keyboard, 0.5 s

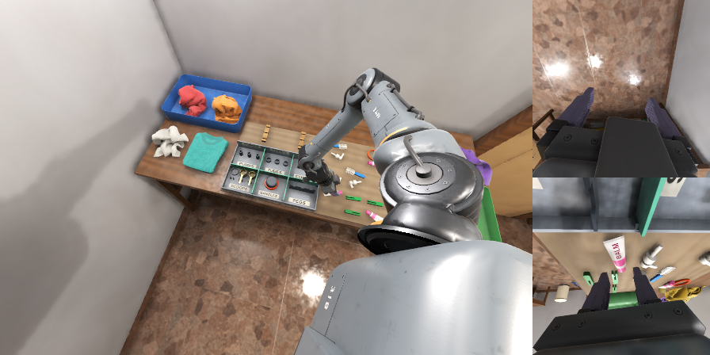R 317 865 353, 58 82 -1, 1 0 100, 42. L -316 752 -343, 0 100 0, -87 0 49, 94. Base. Camera 931, 0 90 43, 100 0 0

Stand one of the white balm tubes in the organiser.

R> f12
